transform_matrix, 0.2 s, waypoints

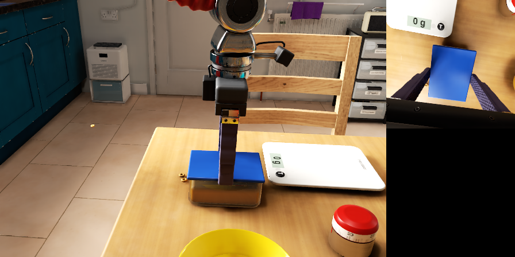R 734 171 69, -1 0 -100, 3 -100 0, 98. Camera 722 -381 399, -8 90 -43, 100 9 1
matrix: 1.000 0.025 -0.007 0.734 0.025 -1.000 -0.001 0.171 -0.007 0.001 -1.000 0.069; gripper: 0.098

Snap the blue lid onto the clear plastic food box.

matrix: 0.999 0.035 -0.002 0.734 0.035 -0.999 -0.010 0.171 -0.003 0.010 -1.000 0.055; gripper: 0.088
